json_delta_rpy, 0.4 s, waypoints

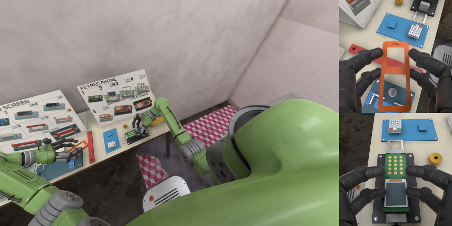R 494 11 57, 0 76 -65, 100 0 0, 27, tips 18 -21 130, 18 22 130, -18 23 131, -18 -23 131. L 509 330 110, 24 -65 -72, -94 -34 0, 37, tips 18 27 147, 18 -27 147, -18 -29 147, -18 29 147. Base. Camera 98 -31 719, 52 -26 -81, -45 -89 0

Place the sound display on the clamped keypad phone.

{"right": {"position": {"x": -0.4, "y": 0.3, "z": 0.3}, "grip": 0.36, "thumb": {"thumb_x": 0.0, "thumb_y": -9.8, "thumb_z": 1.0}, "index": {"index_x": 0.0, "index_y": 9.0, "index_z": 0.0}, "middle": {"middle_x": 0.0, "middle_y": 6.4, "middle_z": -1.9}, "ring": {"ring_x": 0.0, "ring_y": -6.1, "ring_z": -2.0}}, "left": {"position": {"x": -0.1, "y": -0.1, "z": 0.1}, "thumb": {"thumb_x": 0.0, "thumb_y": 0.3, "thumb_z": -0.2}, "index": {"index_x": 0.0, "index_y": 0.2, "index_z": 0.0}, "middle": {"middle_x": 0.0, "middle_y": 38.0, "middle_z": -16.0}, "ring": {"ring_x": 0.0, "ring_y": -37.9, "ring_z": -15.9}}, "base": {"forward": -0.1, "left": 0.2, "turn_left": 0.0}}
